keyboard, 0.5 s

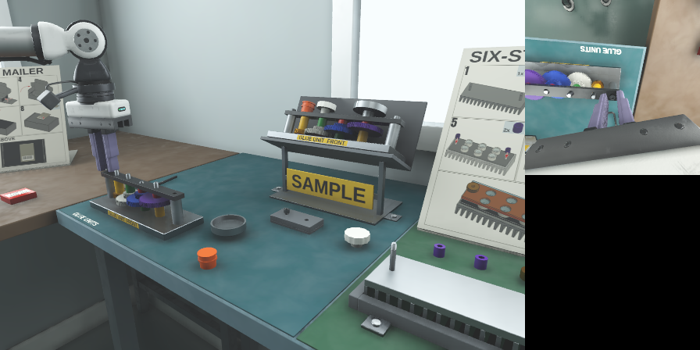R -305 189 699, 0 100 0, -92 0 39, 16. Base. Camera 269, -1 30 95, 100 4 0

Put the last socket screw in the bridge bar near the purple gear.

> d61 r21 s21 e3 z8
